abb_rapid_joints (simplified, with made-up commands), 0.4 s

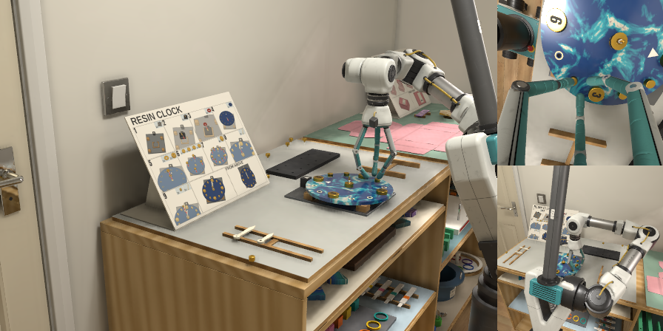R joints 133 25 -86 117 -64 92 -77, 391 18 894, -1 1 -100, 99 -16 -1, 24, tips 0 -18 198, 16 9 200, -16 9 199. Torso joints 123. Base. Camera -316 1467 1418, 60 -74 -30, -78 -63 0
MoveAbsJ [133.5,24.6,-86.2,116.6,-63.6,92.1,-77.4], v10, fine, tool0;
g_MoveTo 24.0;
Set_thumb [0.0,-17.8,198.0];
Set_index [16.5,9.4,199.9];
Set_middle [-15.8,9.4,199.1];
Set_torso [123.5];
Set_base [0.0,0.0,0.0];

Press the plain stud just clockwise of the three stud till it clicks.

MoveAbsJ [138.1,23.6,-84.4,116.0,-59.3,93.4,-76.0], v80, fine, tool0;
g_MoveTo 25.1;
Set_thumb [0.0,-19.8,201.0];
Set_index [16.3,9.3,199.9];
Set_middle [-15.9,9.4,199.0];
Set_torso [120.6];
Set_base [0.0,0.2,0.0];
